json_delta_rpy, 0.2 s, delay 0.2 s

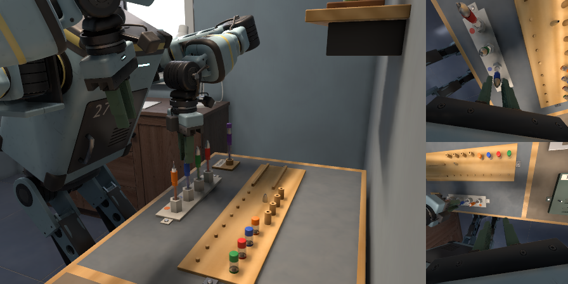R 357 -278 283, 0 25 -97, 24 -94 -24, 26. L 344 -35 122, 0 0 -100, 82 -58 0, 20. Base. Camera 742 -757 414, -39 87 -30, 92 40 -2

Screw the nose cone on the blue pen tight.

{"left": {"rotation": {"roll": 0.0, "pitch": 0.0, "yaw": -23.5}, "grip": 0.00}}
